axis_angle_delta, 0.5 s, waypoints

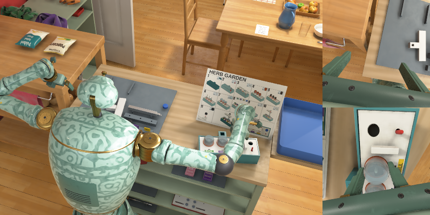R 403 -599 90, 0 0 -100, -87 -50 -1, 51. L 361 332 227, 44 -1 -90, 0 -100 1, 110. Base. Camera -710 -536 1391, 67 20 -72, 31 -95 2

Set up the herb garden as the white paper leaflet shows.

right position: -0.1 0.0 0.7; gripper: 6.2
left position: 0.0 0.0 0.0
